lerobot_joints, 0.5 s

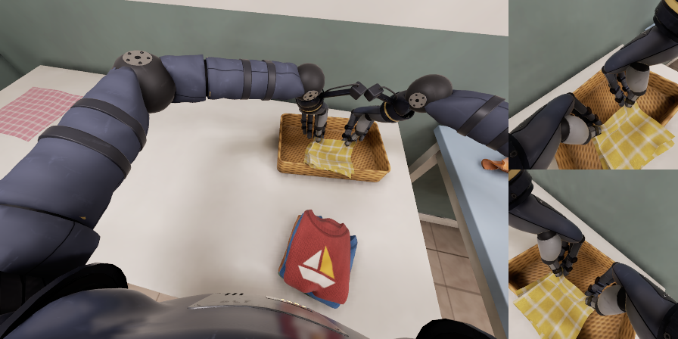R joints 82 54 -89 95 -97 57 -144, 571 -209 98, -25 21 -95, 95 22 -20, 0, tips 15 39 125, 22 49 125, 7 51 127, -12 47 122, -28 49 109. L joints 90 5 -101 75 77 -55 67, 573 -124 99, -26 -20 -95, -95 26 20, 0, tips 15 -40 125, 23 -52 126, 4 -51 126, -13 -47 122, -28 -49 109. Torso joints 655. Base. Head 8 56. Camera 120 10 555, 55 8 -83, 14 -99 0
{"right_j1.pos": 82.3, "right_j2.pos": 53.6, "right_j3.pos": -88.9, "right_j4.pos": 95.5, "right_j5.pos": -97.0, "right_j6.pos": 56.7, "right_j7.pos": -144.1, "right_grip.pos": 0, "right_thumb_x.pos": 14.8, "right_thumb_y.pos": 39.2, "right_thumb_z.pos": 124.9, "right_index_x.pos": 22.0, "right_index_y.pos": 49.2, "right_index_z.pos": 125.3, "right_middle_x.pos": 6.6, "right_middle_y.pos": 51.0, "right_middle_z.pos": 126.5, "right_ring_x.pos": -12.2, "right_ring_y.pos": 47.1, "right_ring_z.pos": 121.8, "right_little_x.pos": -27.7, "right_little_y.pos": 48.9, "right_little_z.pos": 109.4, "left_j1.pos": 90.4, "left_j2.pos": 4.9, "left_j3.pos": -100.6, "left_j4.pos": 74.5, "left_j5.pos": 77.1, "left_j6.pos": -55.4, "left_j7.pos": 66.8, "left_grip.pos": 0, "left_thumb_x.pos": 15.3, "left_thumb_y.pos": -40.2, "left_thumb_z.pos": 125.1, "left_index_x.pos": 22.5, "left_index_y.pos": -52.0, "left_index_z.pos": 126.2, "left_middle_x.pos": 4.4, "left_middle_y.pos": -51.2, "left_middle_z.pos": 125.9, "left_ring_x.pos": -12.9, "left_ring_y.pos": -47.3, "left_ring_z.pos": 122.0, "left_little_x.pos": -27.7, "left_little_y.pos": -49.2, "left_little_z.pos": 109.4, "t1.pos": 655.2, "forward.pos": 0.0, "left.pos": 0.0, "turn_left.pos": 0.0, "pan.pos": 8.1, "tilt.pos": 55.9}

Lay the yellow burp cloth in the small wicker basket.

{"right_j1.pos": 79.9, "right_j2.pos": 50.5, "right_j3.pos": -88.9, "right_j4.pos": 89.3, "right_j5.pos": -97.5, "right_j6.pos": 52.9, "right_j7.pos": -147.5, "right_grip.pos": 0, "right_thumb_x.pos": 19.8, "right_thumb_y.pos": 75.1, "right_thumb_z.pos": 106.8, "right_index_x.pos": 18.4, "right_index_y.pos": 29.3, "right_index_z.pos": 115.2, "right_middle_x.pos": 5.1, "right_middle_y.pos": 38.8, "right_middle_z.pos": 120.1, "right_ring_x.pos": -12.2, "right_ring_y.pos": 47.0, "right_ring_z.pos": 121.8, "right_little_x.pos": -27.7, "right_little_y.pos": 49.4, "right_little_z.pos": 109.3, "left_j1.pos": 87.4, "left_j2.pos": 3.3, "left_j3.pos": -100.9, "left_j4.pos": 68.2, "left_j5.pos": 75.4, "left_j6.pos": -52.1, "left_j7.pos": 63.2, "left_grip.pos": 0, "left_thumb_x.pos": 16.4, "left_thumb_y.pos": -59.1, "left_thumb_z.pos": 118.1, "left_index_x.pos": 20.2, "left_index_y.pos": -39.4, "left_index_z.pos": 121.2, "left_middle_x.pos": 4.4, "left_middle_y.pos": -45.0, "left_middle_z.pos": 123.1, "left_ring_x.pos": -12.9, "left_ring_y.pos": -48.1, "left_ring_z.pos": 122.0, "left_little_x.pos": -27.6, "left_little_y.pos": -49.6, "left_little_z.pos": 109.4, "t1.pos": 655.2, "forward.pos": 0.1, "left.pos": 0.0, "turn_left.pos": 0.0, "pan.pos": 8.1, "tilt.pos": 55.9}
